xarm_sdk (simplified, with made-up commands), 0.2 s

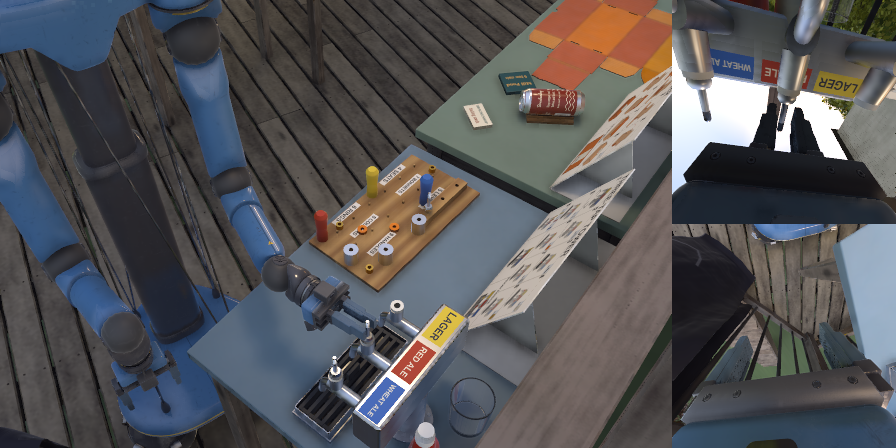R 478 -165 90, 0 0 -100, 0 100 0, 94. L 684 229 250, 95 32 5, -32 95 0, 22. Base. Camera 1244 -154 1341, -56 33 -76, 54 84 -4
right.set_servo_cartesian([478.0, -164.6, 89.8, -180.0, 0.0, 180.0])
right.set_gripper_position(850)
left.set_servo_cartesian([683.6, 228.9, 250.0, -4.6, 86.9, 14.1])
left.set_gripper_position(202)
base.move(0.0, 0.0, 0.0)

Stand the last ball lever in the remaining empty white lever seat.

left.set_servo_cartesian([683.8, 227.9, 250.6, -4.4, 86.9, 14.2])
